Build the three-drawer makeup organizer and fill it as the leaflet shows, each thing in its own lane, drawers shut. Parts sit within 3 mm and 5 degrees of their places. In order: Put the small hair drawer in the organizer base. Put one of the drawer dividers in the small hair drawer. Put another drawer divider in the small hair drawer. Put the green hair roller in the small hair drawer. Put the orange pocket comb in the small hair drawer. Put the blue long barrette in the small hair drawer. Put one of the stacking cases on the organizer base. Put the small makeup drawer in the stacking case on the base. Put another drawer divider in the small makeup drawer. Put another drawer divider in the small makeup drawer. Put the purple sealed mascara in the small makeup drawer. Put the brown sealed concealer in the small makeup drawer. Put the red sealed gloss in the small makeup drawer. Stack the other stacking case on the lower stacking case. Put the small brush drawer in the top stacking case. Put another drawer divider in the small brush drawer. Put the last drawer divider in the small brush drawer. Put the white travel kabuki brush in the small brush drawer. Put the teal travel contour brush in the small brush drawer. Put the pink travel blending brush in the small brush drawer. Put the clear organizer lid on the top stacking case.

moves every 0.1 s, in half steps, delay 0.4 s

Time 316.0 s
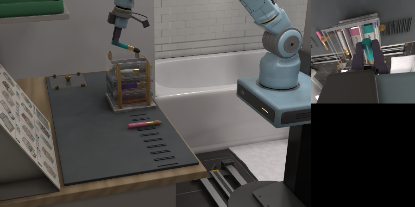C523 R454606646473596493472499596015e545533642

hold
hold
hold
hold
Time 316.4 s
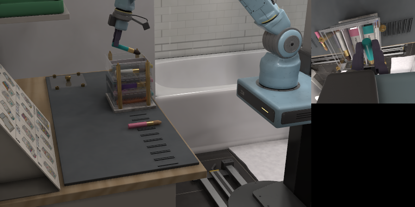C523 R454607646473596493472499596015e545534642

hold
hold
hold
hold
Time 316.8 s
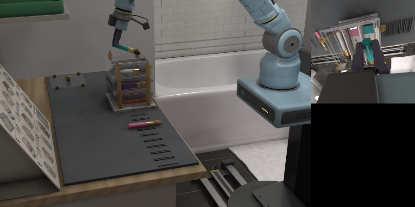C523 R454607646473596493472499596015e545533642

hold
hold
hold
hold
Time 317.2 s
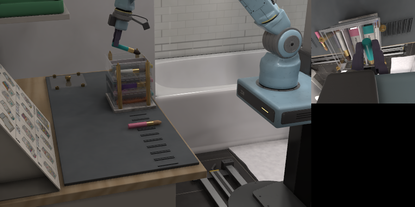C523 R454607646473596493472499596015e545533642

hold
hold
hold
hold
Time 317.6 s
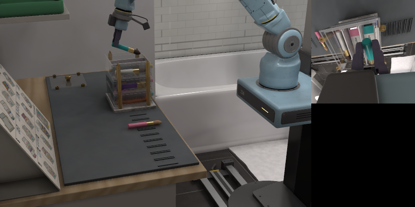C523 R454607646473596493472499596015e545533642

R500518500
R500534500
R498544500498500500500
R500540500
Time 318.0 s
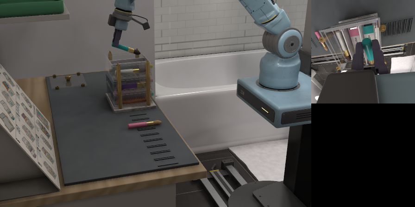C523 R454607646473596493472499596015e545533642

R500530500
R500518500
hold
R500502500500500500510
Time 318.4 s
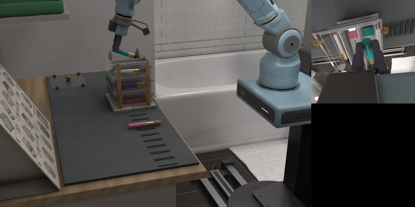C523 R454614646473596493471499596015e543535642

R500500500500500502504
hold
hold
hold
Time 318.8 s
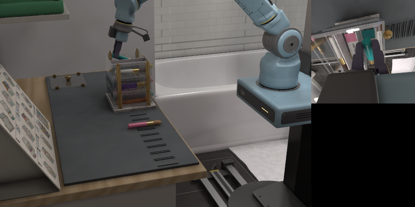C523 R454618646473596493471499596015e542536642

hold
hold
hold
hold
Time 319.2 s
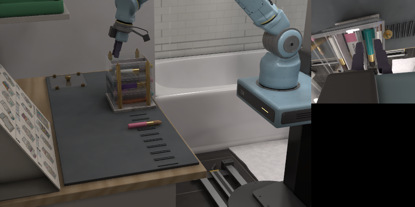C523 R454618646472596493471499596020e542536642

hold
hold
hold
hold
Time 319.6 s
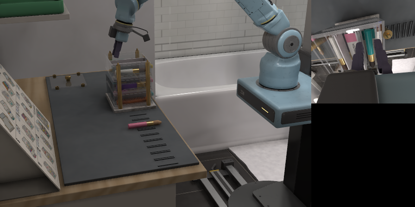C523 R454618646472596493471499596020e542536642

hold
hold
hold
hold
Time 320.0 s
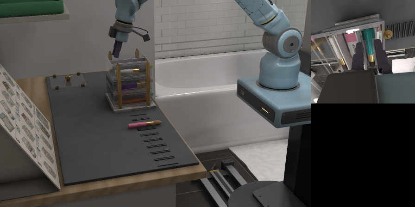C523 R454618646472596493471499596020e542536642

hold
hold
hold
hold
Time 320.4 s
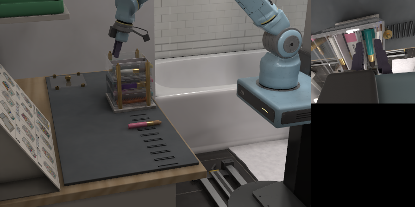C523 R454618646472596493471499596020e542536642

hold
hold
hold
hold
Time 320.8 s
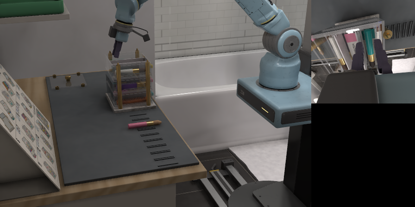C523 R454618646472596493471499596020e542536642

hold
hold
hold
hold
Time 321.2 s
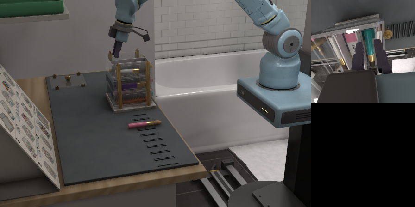C523 R454618646472596493471499596020e542536642

hold
hold
hold
hold
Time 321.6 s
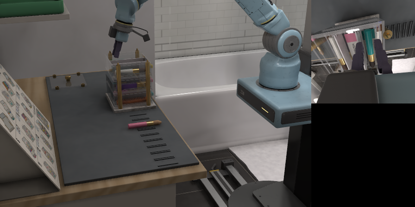C523 R454618646472596493471499596020e542536642

hold
hold
hold
hold
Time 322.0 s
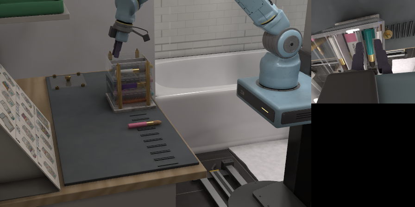C523 R454618646472596493471499596020e542536642

hold
hold
hold
hold
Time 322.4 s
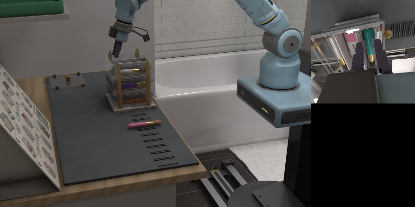C523 R454618646472596493471499596020e542536642

hold
hold
hold
hold
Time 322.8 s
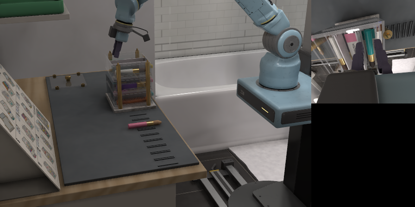C523 R454618646472596493471499596020e542536642

hold
R502478500
R501456496500500498500
R505438483501500496500
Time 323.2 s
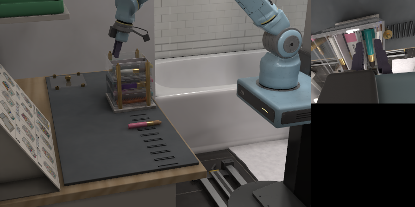C523 R454618646472596493471499596020e542536642

R507436466503500493503
R516454438504500489500
R521478412505500485500
R524506399506500480500
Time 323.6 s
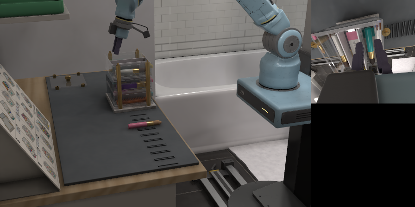C523 R454613646472596493471499596020e543535642

R524522399504500481500e494530440
R525536403505500483500
R525544405505500483500
R522552410505502483500
